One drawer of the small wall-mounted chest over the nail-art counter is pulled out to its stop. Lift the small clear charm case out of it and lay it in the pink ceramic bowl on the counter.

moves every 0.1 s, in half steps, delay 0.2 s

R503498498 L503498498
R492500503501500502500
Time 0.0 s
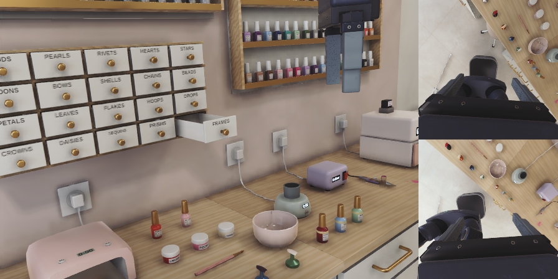C514 R575503443500600500515500599110e643475420 L547513378500600500515500599110e591477317

R476504512501502504492
R459510521502504506500
R445516529503506508472
R430518536502506510500
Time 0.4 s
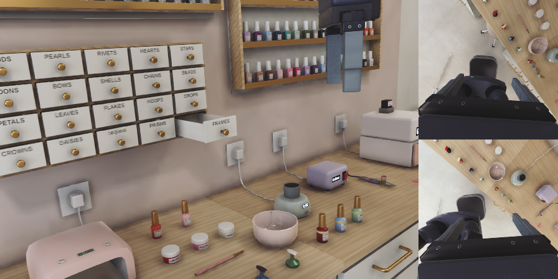C514 R572503445498600500516500599106e642476422 L547513378500600500515500599110e591477317

R420520543502506510474
R414522548504508512500
R409524551505508514473
R412522549505508514500
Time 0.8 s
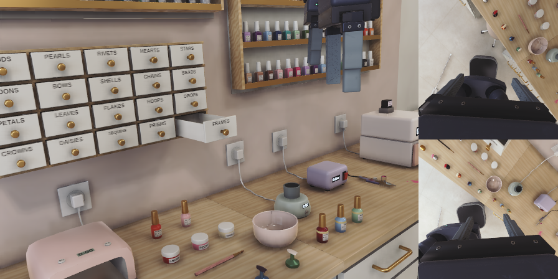C514 R556508453492600502521500598062e633478433 L547513378500600500515500599110e591477317

R412522549504508512473
R410522549504508512500
R410522549505508514488 L500500497
R410522549505508514500
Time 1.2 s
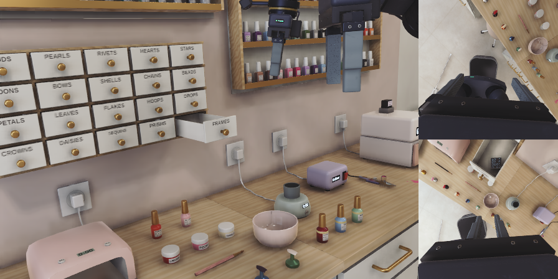C514 R537513464484599505526499596021e619484443 L547513378500600500515500599110e591477317

R411522550505508514500
R411524550505508514500
R414528548505508514500
R429536538504506512500e439546511
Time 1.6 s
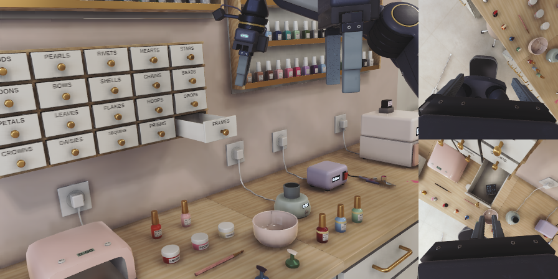C514 R517518475475597509532500595016e602492449 L547513378500600500515500599110e591477317

R451546524e467536516
R473548514
R485542506
R491528501
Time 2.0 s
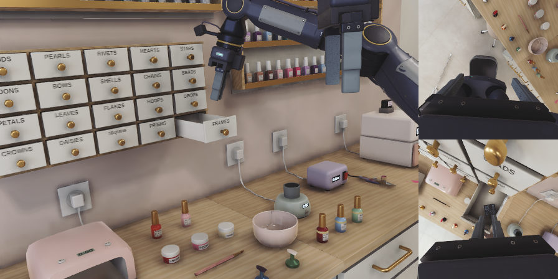C514 R503528483470595511535500594016e590501451 L547513378500600500515500599110e591477317

R497514500
hold
hold
hold
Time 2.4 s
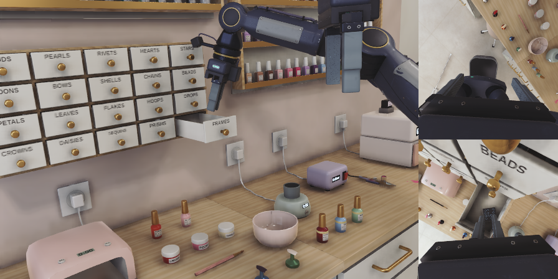C514 R502533484470595511535500594016e589503453 L547513378500600500515500599110e591477317

R500498497
hold
R502500499501498502500
R502502499502496506500
R503508498505494511500
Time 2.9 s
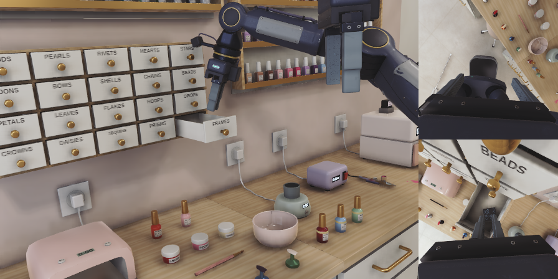C514 R501533484470595511535500594016e589503453 L547513378500600500515500599110e591477317

R502516499504492512500
R498522501502494510500
R491528501502496506500
R488530501
